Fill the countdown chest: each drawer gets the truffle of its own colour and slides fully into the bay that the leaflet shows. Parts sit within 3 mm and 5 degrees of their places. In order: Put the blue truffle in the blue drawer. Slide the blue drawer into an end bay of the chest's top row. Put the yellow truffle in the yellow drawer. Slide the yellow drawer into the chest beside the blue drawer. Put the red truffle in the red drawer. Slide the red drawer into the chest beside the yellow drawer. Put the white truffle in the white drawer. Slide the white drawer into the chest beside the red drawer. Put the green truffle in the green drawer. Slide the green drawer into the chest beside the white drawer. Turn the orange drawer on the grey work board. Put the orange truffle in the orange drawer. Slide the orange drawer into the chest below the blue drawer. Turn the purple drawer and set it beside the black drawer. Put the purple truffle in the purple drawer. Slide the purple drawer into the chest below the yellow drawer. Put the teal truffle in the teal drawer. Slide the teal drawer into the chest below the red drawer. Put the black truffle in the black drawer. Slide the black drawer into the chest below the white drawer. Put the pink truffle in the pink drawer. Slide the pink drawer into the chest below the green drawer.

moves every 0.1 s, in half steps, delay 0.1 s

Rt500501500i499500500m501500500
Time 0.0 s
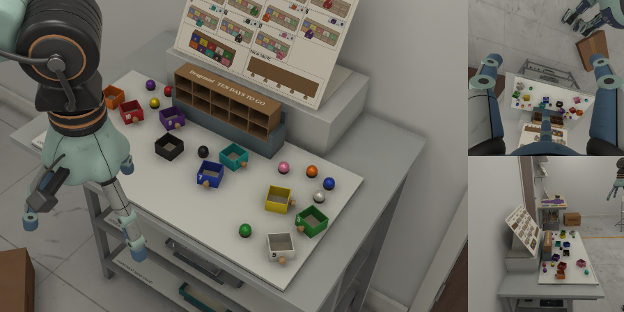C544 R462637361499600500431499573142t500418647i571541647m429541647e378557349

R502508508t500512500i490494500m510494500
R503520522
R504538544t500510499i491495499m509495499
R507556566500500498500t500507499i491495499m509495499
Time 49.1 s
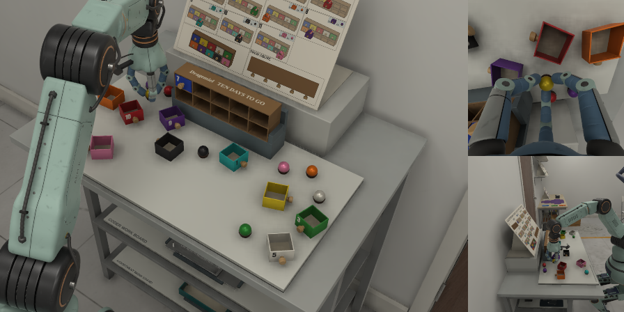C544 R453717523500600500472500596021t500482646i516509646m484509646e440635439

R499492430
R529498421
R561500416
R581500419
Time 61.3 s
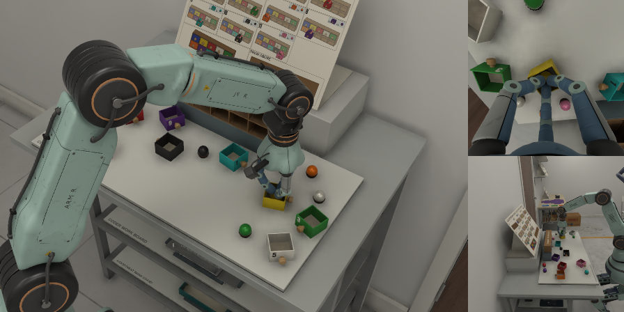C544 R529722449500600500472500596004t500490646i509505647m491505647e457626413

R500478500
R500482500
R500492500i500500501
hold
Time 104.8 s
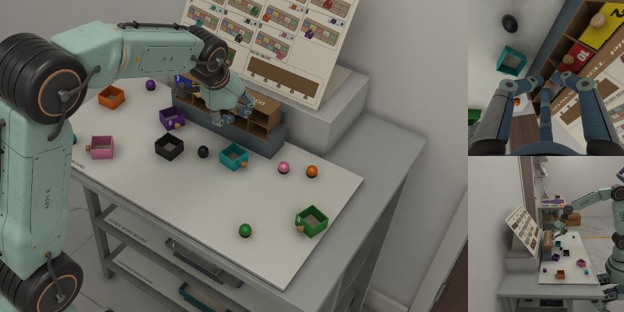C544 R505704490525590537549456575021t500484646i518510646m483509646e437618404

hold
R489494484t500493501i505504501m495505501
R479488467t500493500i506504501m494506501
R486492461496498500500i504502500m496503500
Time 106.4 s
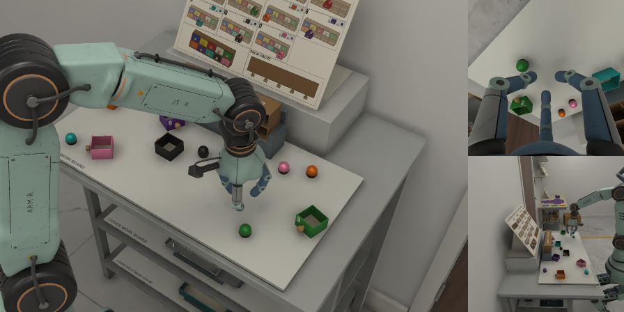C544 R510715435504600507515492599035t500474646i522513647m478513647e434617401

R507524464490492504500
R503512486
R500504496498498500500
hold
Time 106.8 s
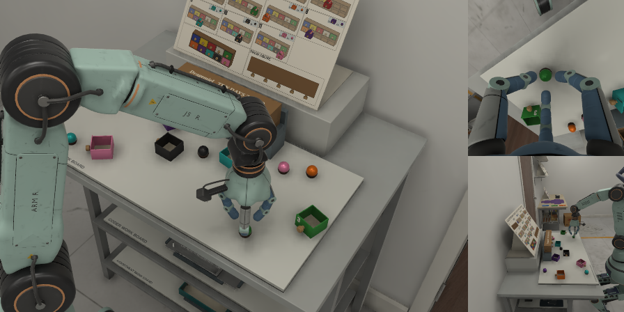C544 R512720426500600500508500600035t500474646i522513647m478513647e438618403

hold
hold
R500518500t500505500i495497500m505497500
R500534500
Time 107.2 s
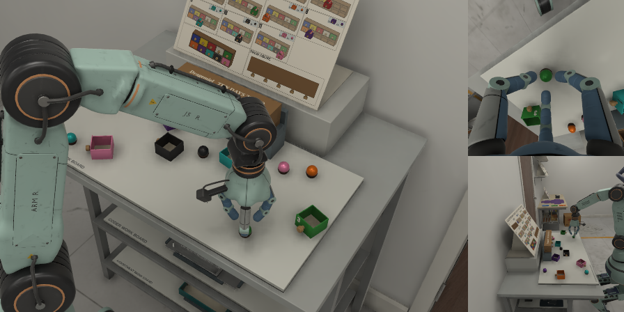C544 R512720426500600500508500600035t500474646i522513647m478513647e438618403

R502530500t500505500i495497500m505497500
R502516500t500505500i495497500m505497500
Rt500504500i495497500m505497500
Rt500505500i499500499m501500499
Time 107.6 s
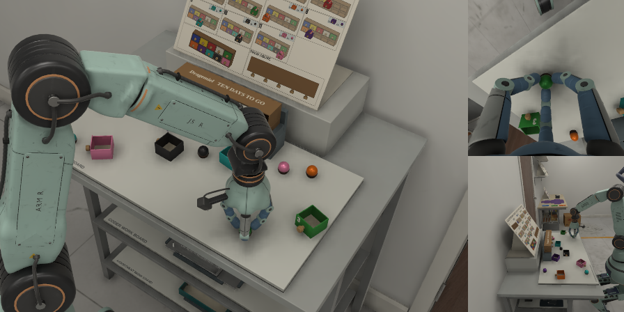C544 R512725426500600500508500600022t500481646i517509647m483510647e440619404

Rt500502499i495498498m505498498
Rt500505497i492496495m508495495
Ri492495496
hold
Rm507497497
hold
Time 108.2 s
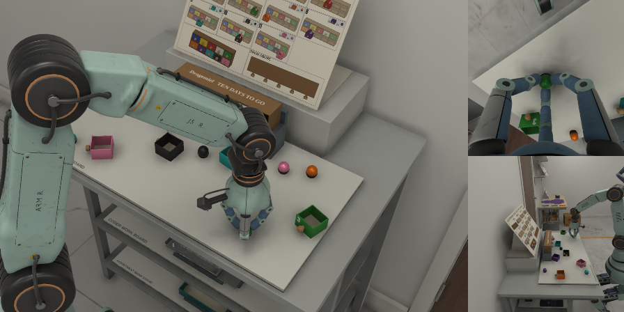C544 R512725426500600500508500600018t500482646i515508646m485508646e440619404

R500500500
R500486502
R504468502
R520450505500498500500i496498499
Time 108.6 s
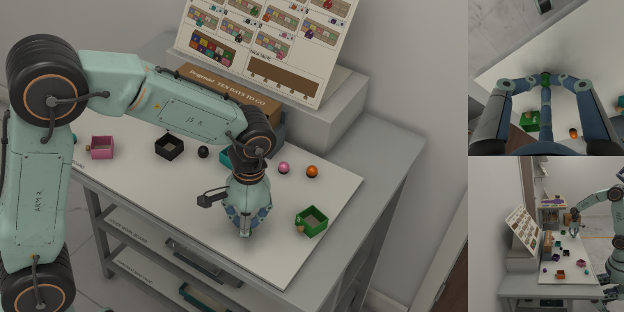C544 R512723426500600500508500600012t500485645i511506645m488507645e440619403

R540444510500494500500t500502500i497499499m503498499
R561460514500492500500t500502500i497498499m503498499
R563480515500492500500t500500502i501501503m498501503
R536494507t500500502i501501503m498501503
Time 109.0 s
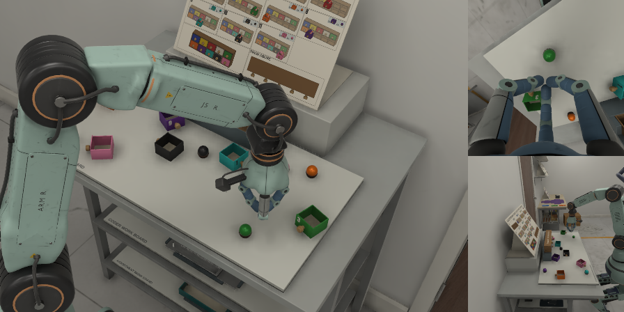C544 R522714429500600500503500600004t500488644i508504643m493505643e443619404

R508498502500498500500t500501502i500500503m499500503
R498500500t500504501i497498501m502499501
Rt500505500i496498500m503498500
Rt500505500i495497500m504498500
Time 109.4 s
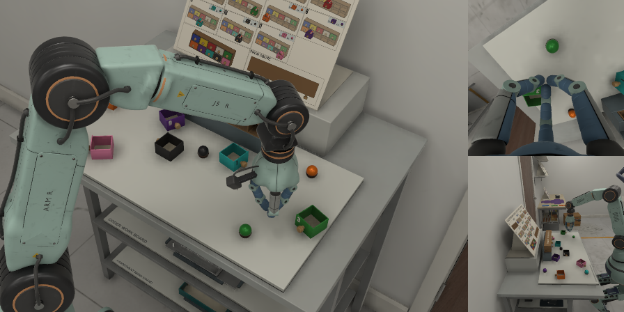C544 R525713429500600500502500600003t500490647i508504647m491505647e447621405

Rt500501500i501500500m500500501
R496502500t500486500i514508500m488507500
R492502498t500483500i516509499m485509499
R482506495500498500500t500485499
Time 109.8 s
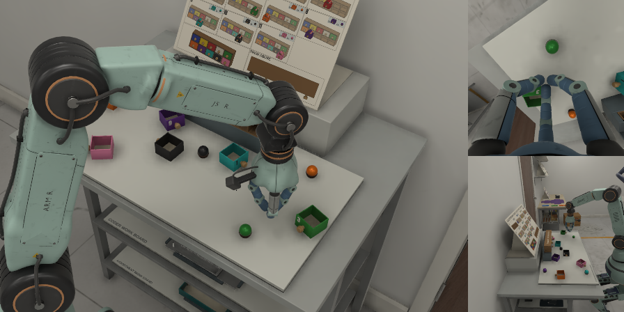C544 R524714429500600500502500600014t500484647i513507647m487507647e446621405

R470510493500496500500
R462514490500496500500
R462514490500496500500t500499500
R466518493
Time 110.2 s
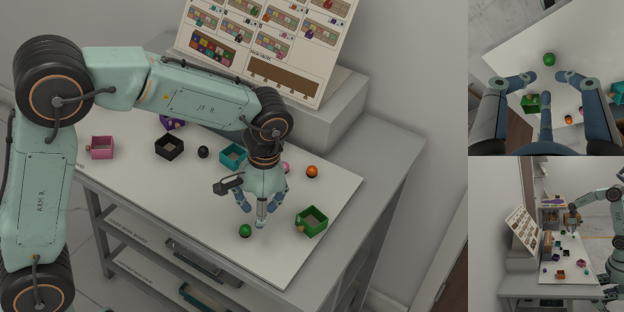C544 R517716428500600500499500600036t500474646i522513647m477513646e442619404

R474518495500498500500
R484516495
R492514498
R496508500
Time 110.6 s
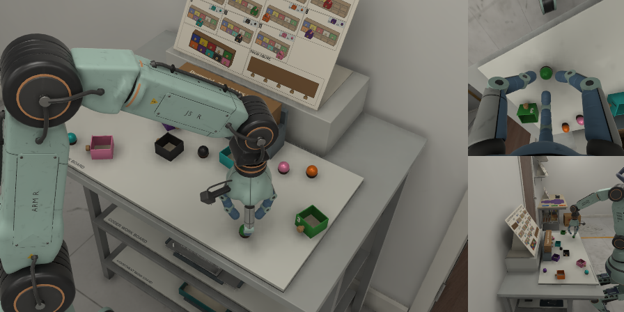C544 R513719426500600500498500600036t500473646i523513647m477513646e438618403

hold
R500500500
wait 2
R500520500t500504500i495497500m504498500
R498538498
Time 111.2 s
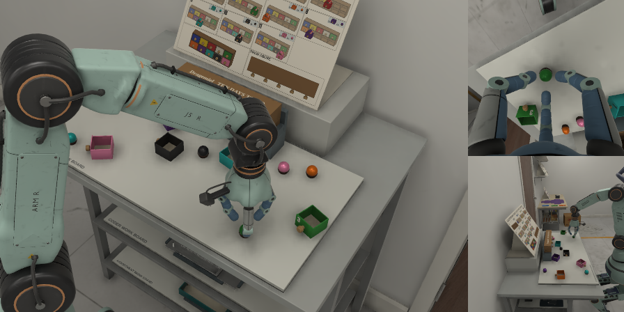C544 R512720426500600500498500600036t500473646i523513647m477513646e438618403

R498532498t500504500i495497500m504498500
R500518500t500504500i495497499m504497500
Rt500504500i495497500m504497500
Rt500504500i495497500m504497500
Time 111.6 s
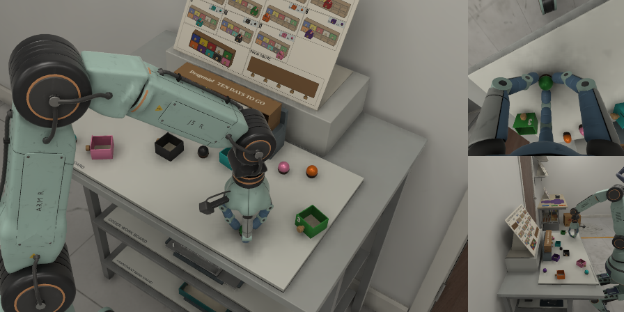C544 R512726426500600500498500600027t500478646i518510647m481511646e441619404

Rt500501499i498499499m501499499
Rt500504498i494497496m506497497
Rt500507497i491495494m510495495
Rt500508496i490494494m511494494
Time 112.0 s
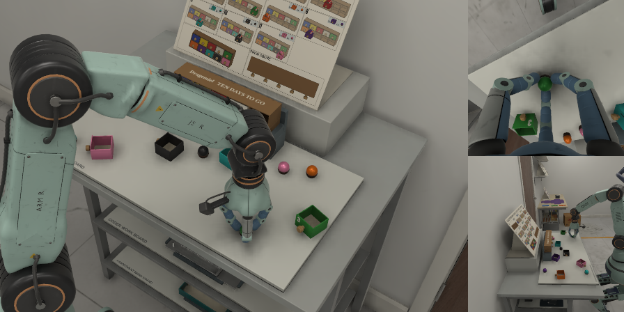C544 R512727426500600500498500600023t500479647i515509647m482510647e441619404

Rt500508497m510494495
hold
R500498500
R502482500
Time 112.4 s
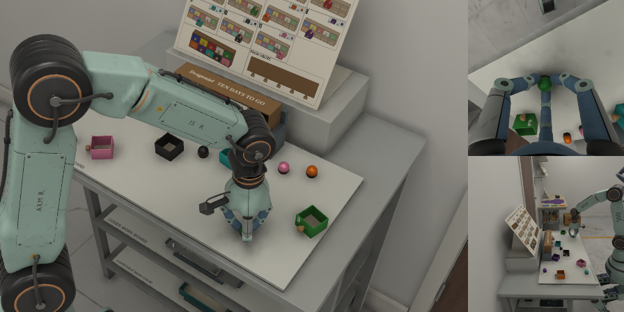C544 R512727426500600500498500600020t500480646i514508646m484509646e441619404

R508462502500498500500
R528450505500496500500
R552448508500494500500
R578462513500492500500
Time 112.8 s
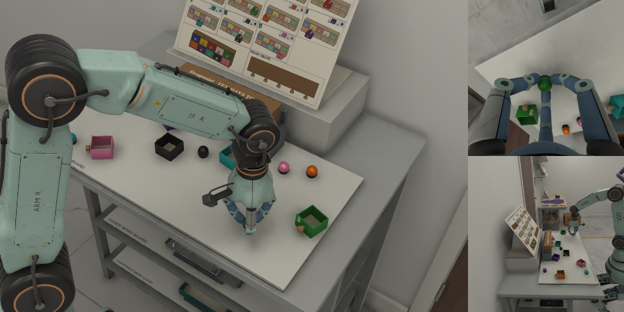C544 R515719427500600500496500600020t500480646i514508646m484509646e440619403

R597480516500490500500
R611498518500488500500
R607512518500488500500
R580522513500492498500
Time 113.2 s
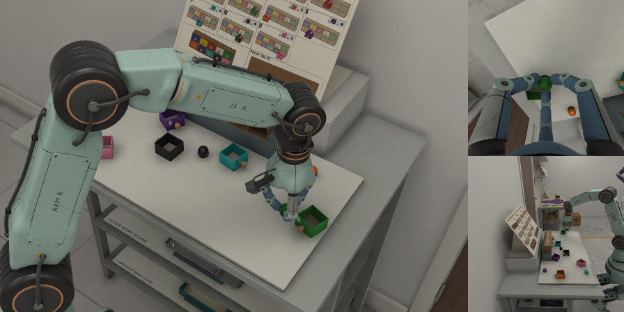C544 R535714430499600500489500599020t500480646i514508646m484509646e455624408

R544526508500496498500
R516516503
hold
R500500500500500498500
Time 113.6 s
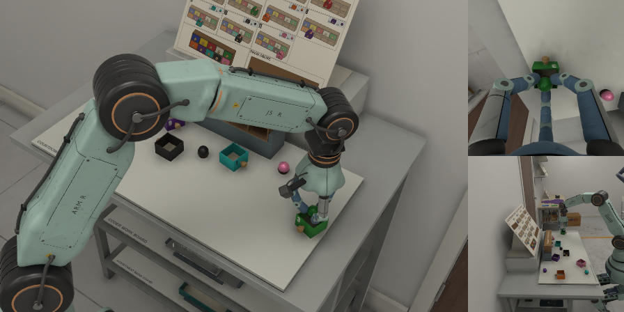C544 R546718432499600500485500599020t500480646i514508646m484509646e466630410

R498500500
hold
hold
hold
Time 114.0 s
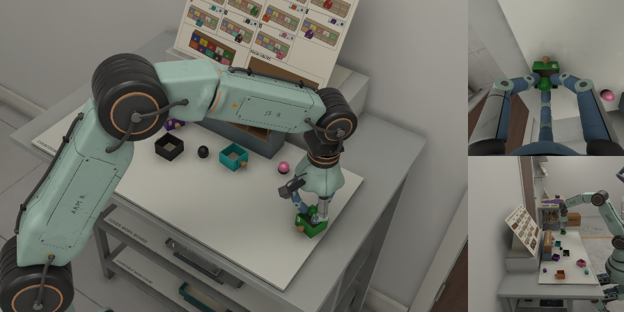C544 R546719432500600500485500599020t500480646i514508646m484509646e466630410

R498506500i492494496
R498512498
hold
R500502500
hold
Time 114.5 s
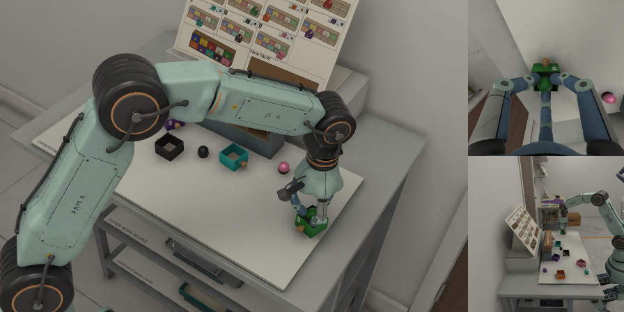C544 R546720432500600500485500599021t500480646i515508646m484509646e466630410

hold
Rt500506497i493496497m507496497
Rt500502499i498499499m502499499
Rt500499500i501500500m499500500
Rt500497500i502501500m498501500
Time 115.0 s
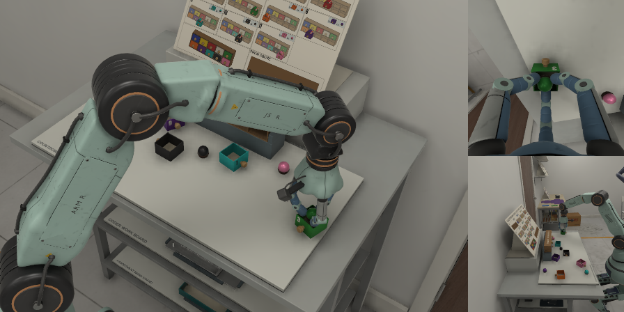C544 R546720432500600500485500599022t500480646i515508646m483510646e466630410

Rt500498500
hold
Ri502502500
Ri503502500m499501500
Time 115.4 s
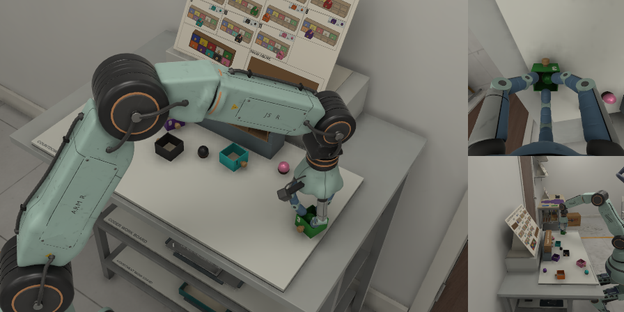C544 R546720432500600500485500599026t500478646i517509646m482510646e466630410

hold
hold
hold
R500496500t500504500i496498500m503498500
R500490500
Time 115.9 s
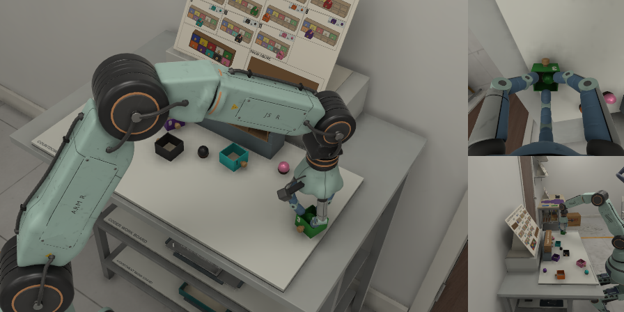C544 R546720432500600500485500599029t500478646i520511646m481511646e466630410

R500484502t500504500
R500484504t500504500i496498500m503498500
R498494506t500504500m503498500
R498504506t500504500i496498500m503498500
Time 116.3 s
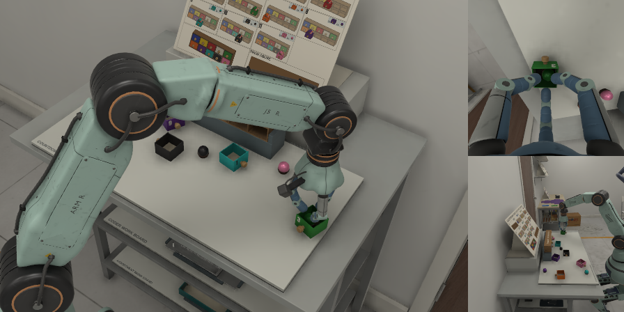C544 R546717433500600500485500599020t500482646i515509646m484509646e465630410

R500510504t500504500i496498500m503498500
R500510502t500504500i496498500m503498500
R500506500t500504500i496498500m504498500
R500502500
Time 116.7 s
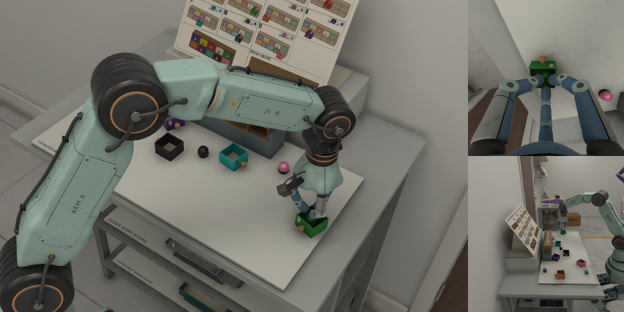C544 R546719434500600500485500599011t500487646i512507646m487507646e466630410

Rt500502499i497498498m503499498
Rt500505498i493496496m507496497
Rt500501500i499499500m501499500
Rt500503499i496498499m503498499
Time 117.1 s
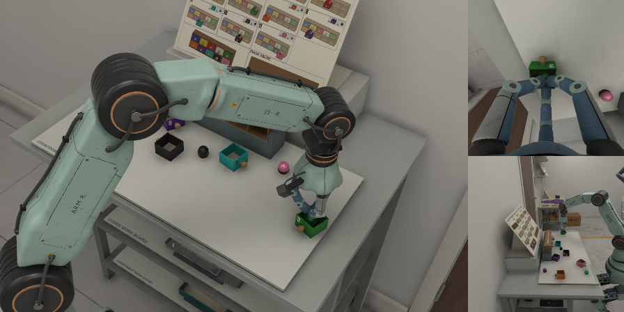C544 R546719434500600500485500599001t500491645i507504645m492505645e466630410

Rt500501499i498499499m501499499
Rt500498501i502501501m499500501
R500502500t500498501
R500512502
R500520502
R500516500
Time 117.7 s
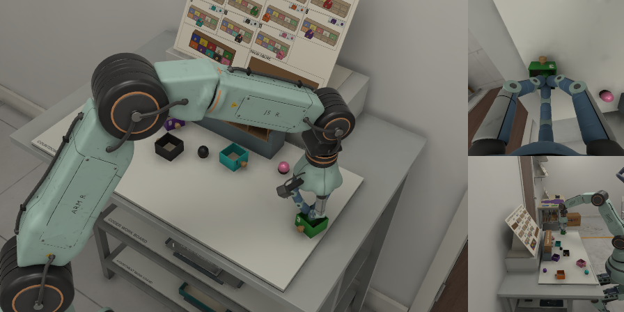C544 R546720434500600500485500599003t500490646i508505646m491505646e466630410

hold
R500502496
R502504494m501500500
R500504492
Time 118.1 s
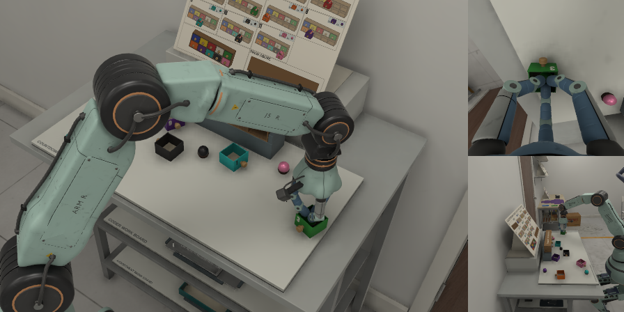C544 R546722434500600500485500599004t500490646i508505646m491505646e467631411

R500502492
R500502494m501500500
R500500498
R500490500
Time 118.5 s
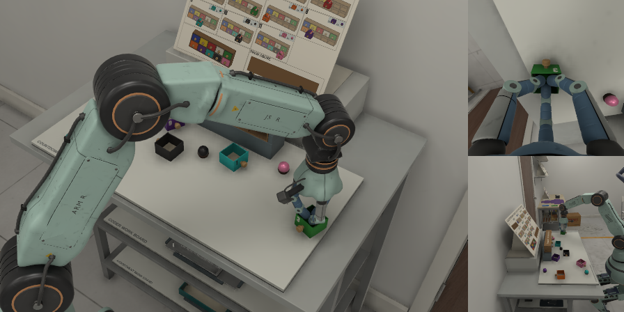C544 R546722432500600500485500599004t500490646i509505647m491505647e467630410

R500478500
R500482500
hold
hold
